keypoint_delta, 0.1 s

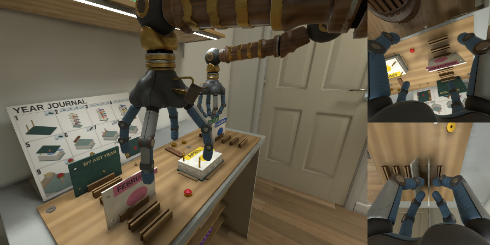R 142 226 862, 0 100 -1, -12 1 99, 35, tips 0 -29 178, 27 0 178, 0 27 178, -27 0 178. L -46 179 358, 0 100 0, -19 0 -98, 178, tips 0 99 179, 99 0 179, 0 -98 179, -98 0 179. Base. Camera 1168, 0 30 95, 100 1 0

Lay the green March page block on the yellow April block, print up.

R510503513500500509502500493t500505498i493500497m500494497r506500497 L500500500499500496501500505t500500500i499500501m500500500r500500500 B500500500
